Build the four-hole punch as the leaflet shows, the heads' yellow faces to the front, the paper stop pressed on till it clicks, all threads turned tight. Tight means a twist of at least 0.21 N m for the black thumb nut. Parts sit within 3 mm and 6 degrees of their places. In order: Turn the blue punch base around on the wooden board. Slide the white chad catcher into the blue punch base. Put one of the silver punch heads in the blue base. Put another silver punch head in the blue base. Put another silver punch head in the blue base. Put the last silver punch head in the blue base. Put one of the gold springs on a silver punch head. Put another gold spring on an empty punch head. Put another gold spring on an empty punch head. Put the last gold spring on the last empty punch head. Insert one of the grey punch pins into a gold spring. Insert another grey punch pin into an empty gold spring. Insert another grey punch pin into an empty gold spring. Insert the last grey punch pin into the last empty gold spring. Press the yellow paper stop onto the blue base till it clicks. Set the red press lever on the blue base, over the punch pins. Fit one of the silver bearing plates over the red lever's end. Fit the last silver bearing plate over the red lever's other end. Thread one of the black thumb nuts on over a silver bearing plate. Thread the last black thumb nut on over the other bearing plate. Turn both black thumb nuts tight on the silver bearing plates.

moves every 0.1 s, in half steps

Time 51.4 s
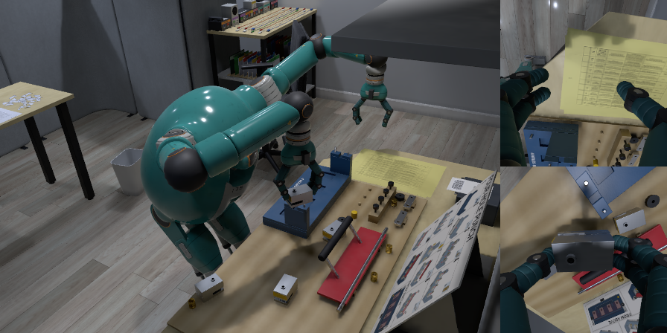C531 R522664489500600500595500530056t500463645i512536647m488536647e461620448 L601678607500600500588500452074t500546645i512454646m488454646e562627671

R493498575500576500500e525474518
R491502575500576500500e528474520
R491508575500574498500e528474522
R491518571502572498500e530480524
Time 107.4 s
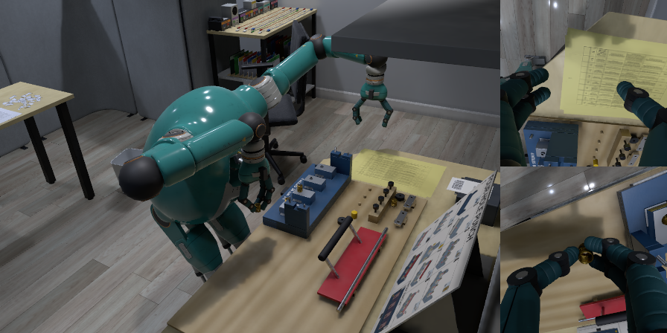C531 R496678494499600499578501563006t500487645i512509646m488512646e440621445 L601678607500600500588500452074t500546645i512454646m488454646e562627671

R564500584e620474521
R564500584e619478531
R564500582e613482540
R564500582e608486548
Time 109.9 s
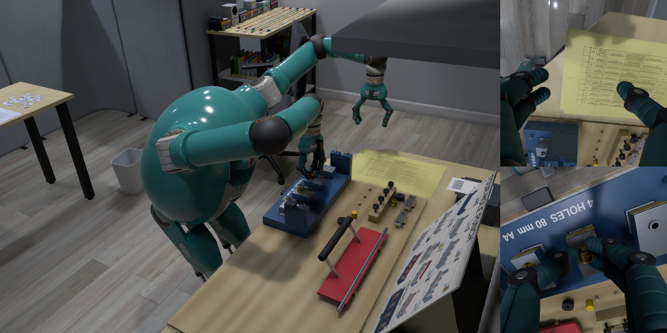C531 R537691549500600501578500562006t500487645i512509646m488512646e506621482 L601678608500600500588500452074t500546645i512454646m488454646e562627671

hold
Rt500506498i500497499m500495498 Lt500495500i500505500m500505500
R502504500t500502499i500499499m500498499 Lt500487500i500512500m500513500
Rt500499500i500501500m500501500 Li500512500
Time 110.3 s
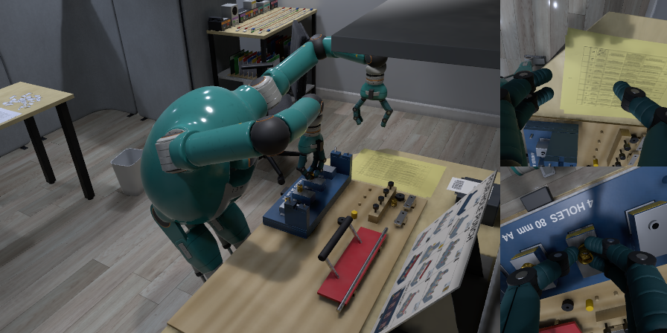C531 R537691549500600501578500562007t500487645i512509646m488512646e506621482 L601678608500600500588500452061t500539645i512461646m488461646e562627671

Rt500498500i500502500m500502500 L500500496500504500500t500488500i500512500m500512500
R500502500t500497500i500504500m500504500 L500504470500520500500t500489500i500512500m500512500
R500496500t500496500i500505500m500505500 L502508440500540500500t500489500i500512500m500512500
R500470498t500491500i500511500m500509500 L502512412500558500500t500489500i500512500m500511500
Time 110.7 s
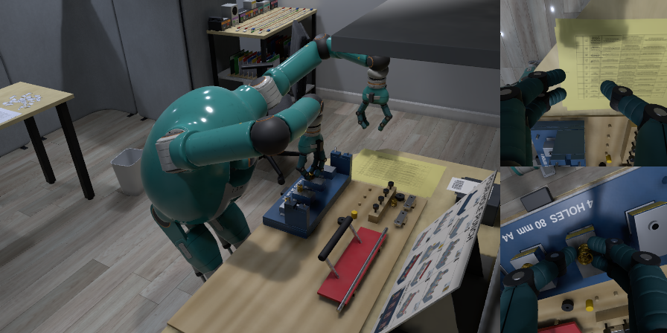C531 R537691549500600500578500562015t500483645i512513646m488516646e506621482 L601679599499600500576500435034t500526645i512474646m488475646e565626667

R498440494t500493500m500506500e484466501 L500512396500568500500t500496500i500503500m500502500
R486424479e467456482 L500514390500572498500t500486495i500510497m500510497
R471422458 L500514390500574498500t500498500i500501500m500501500
R457438435 L500512388498574500500t500488496i500510497m500510497
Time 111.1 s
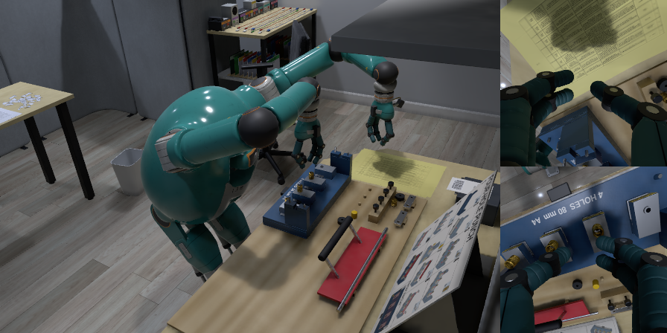C531 R533675542500600501578499562028t500477645i512521646m488521646e499613478 L601682575500600500532500405018t500517643i512481645m488481645e576623648

R448460418 L500512388498574500500t500504503i500500502m500499502e533494399
R441476410 L502514388498574498500t500496499i500504499m500504499e526496394
R439486408 L502514388500574498500t500506503i500497502m500497502
R439496408 L500516390500574498500
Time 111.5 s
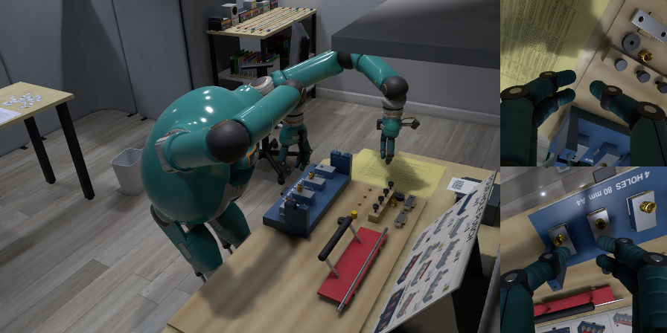C531 R521671523500600501578499562028t500477645i512522646m488521646e483613462 L601685551499600500478500403016t500516644i512483646m488483646e582623626

R439498408e401510439 L500518390498574498500
R439500408e394512446 L502530394498572500500
R439498408e390518452 L501542402500566500500t500501500
R439500406e387522462 L501550430500546498500
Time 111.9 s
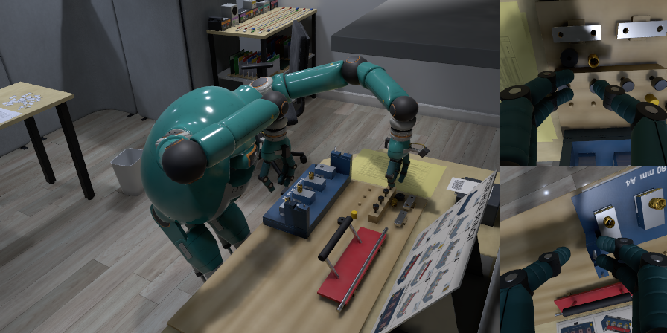C531 R508670504501600501578499563028t500477645i512522646m488521646e460616450 L601693529499600501434500425021t500520646i512482647m488481646e582629603

R439500406 L501550462498526498500
R437500408 L501534488
R437500408
R437500408 L500500500
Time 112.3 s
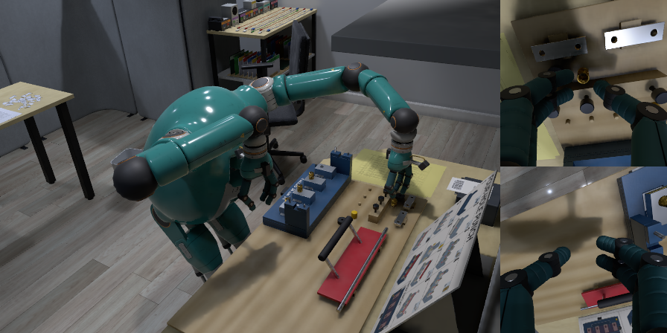C531 R494671484501600501578499563028t500477645i512522646m488521646e434622445 L601698526500600500428500430021t500520646i512482647m488481646e582633598

R439502408498500502500 L500500500500500500500
R439510410
R444520416
R457532439
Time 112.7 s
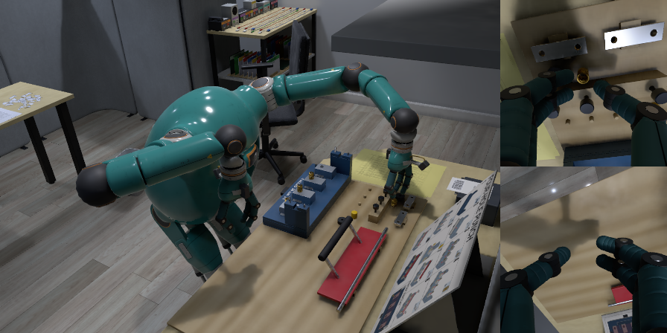C531 R482674466500600501578499562028t500477645i512522646m488521646e412627449 L601698526500600500428500430021t500520646i512482647m488481646e582633598

R475540464
R491528485
hold
hold
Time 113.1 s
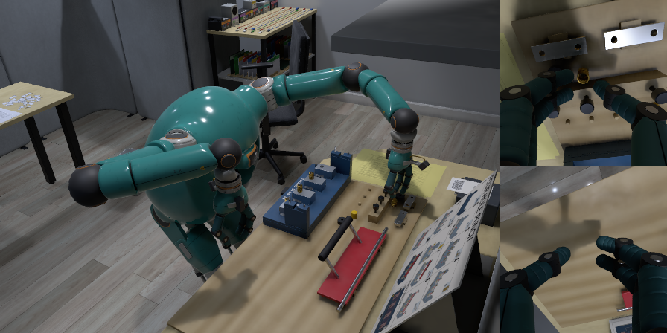C531 R480678463500600501578500563028t500477645i512522646m488521646e407628451 L601698526500600500428500430021t500520646i512482647m488481646e582633598

R500500500
L500502500
L498508498500502500500
L496516496500506500500
L496520498
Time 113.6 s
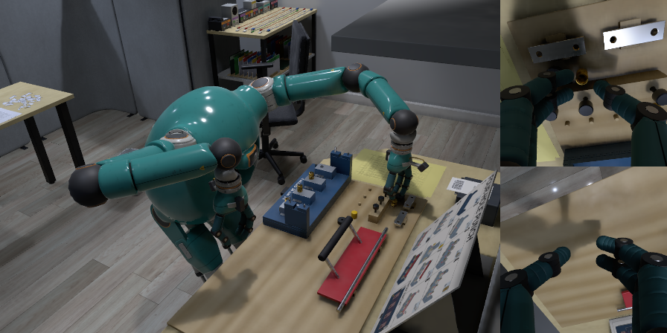C531 R480678462500600500578500563028t500477645i512522646m488521646e407628451 L601700526500600500427500432021t500520646i512482647m488481646e583634598

L500520500
L502520500
L500518500
L500516500
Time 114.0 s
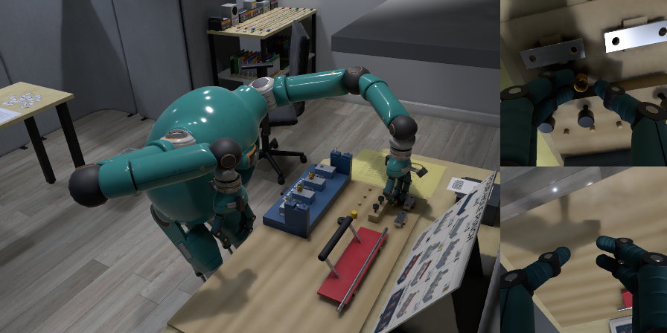C531 R480678462500600500578500563028t500477645i512522646m488521646e407628451 L600704526500600500427500432021t500520646i512482647m488481646e583636598

L500514500
L500510500
hold
hold
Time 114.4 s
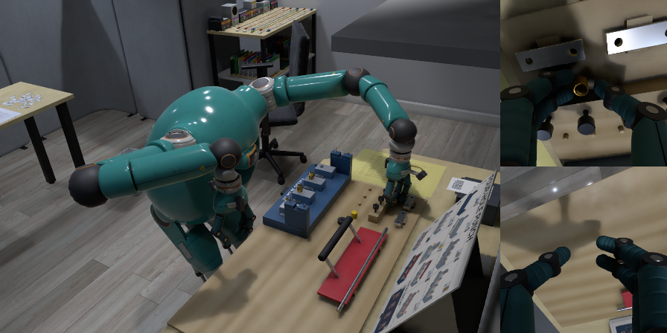C531 R480678462500600500578500563028t500477645i512522646m488521646e407628451 L601706526500600500427500432021t500520646i512482647m488481646e583637598

hold
Lt500495500i500505500m500505500
hold
Lt500495500i500505500
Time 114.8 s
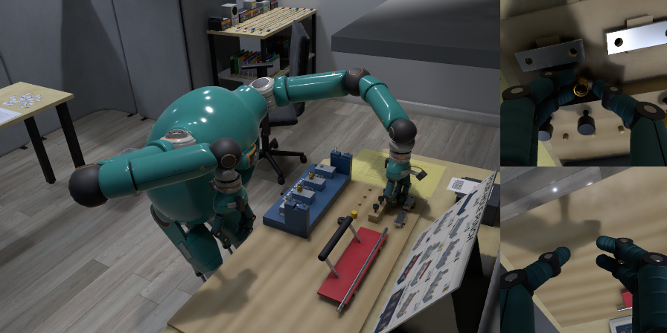C531 R480678462500600500578500563028t500477645i512522646m488521646e407628451 L600706526500600500427500432015t500517646i512484647m488484647e583637598

Lt500495500i500505500m500505500
Lt500495500i500505500m500505500
Lt500499500i500505500m500501500
Li500505500
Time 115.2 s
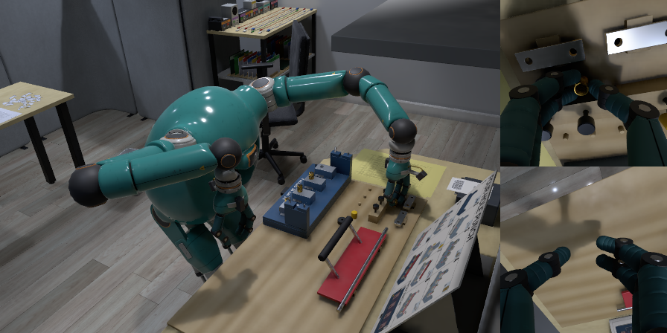C531 R480678462500600500578500563028t500477645i512522646m488521646e407628451 L600706526500600500427500432009t500514646i512489647m488486647e583637598

Lt500501499i500506499m500500499
Lt500498499i500503499m500502499
Lt500494498m500504499
Lt500491497i500502498m500506498
